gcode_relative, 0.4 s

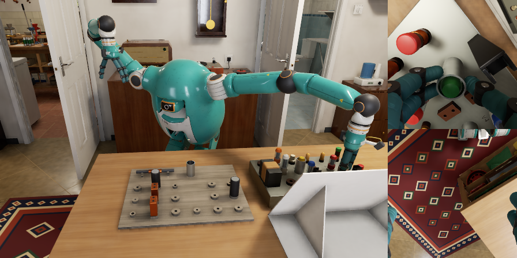R 301 -219 314, 0 0 -100, 0 100 0, 126, tips 0 -75 146, 12 74 147, -12 74 147. L 288 792 105, -4 -4 -100, 98 -20 -4, 24, tips 0 22 145, 12 -18 146, -12 -21 147. Base. Camera 1225 681 610, -81 -41 -41, -46 89 0

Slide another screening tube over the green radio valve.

T2 G91 G1 X0.1 Y-0.1 Z10.2 A0.0 B0.0 C0.0 S32.3
T2 M100 (thumb) 0.0 11.1 2.2
T2 M100 (index) 0.0 -8.6 1.6
T2 M100 (middle) 0.0 -10.7 2.1
